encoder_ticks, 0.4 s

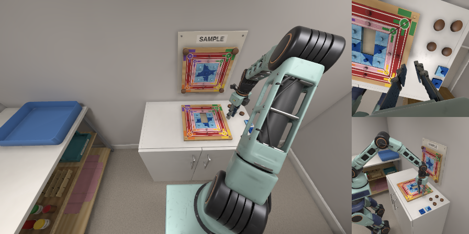R joints 32 46 10 90 -10 46 -49, 525 -235 877, -2 0 -100, 51 -86 -1, 28. Torso joints 378. Base. Camera -3 133 1509, 63 -1 -77, -2 -100 0
2411,2569,2158,3069,1932,2573,1494,28,378,0,0,2048

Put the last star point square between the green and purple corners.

2506,2639,2158,2937,1934,2633,1385,28,378,0,0,2048
